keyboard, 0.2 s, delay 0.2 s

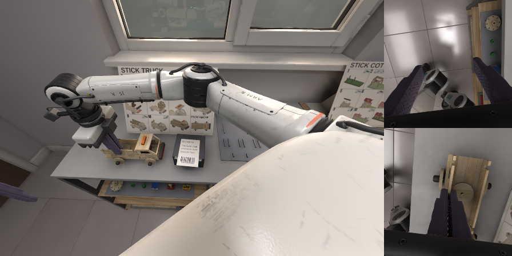R -280 421 257, 0 100 1, 3 -1 100, 3. L -404 350 29, 0 100 -1, 3 1 100, 86. Base. Head -33 49. Camera 498, 0 75 66, 100 0 0

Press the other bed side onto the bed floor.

R> f5 x3
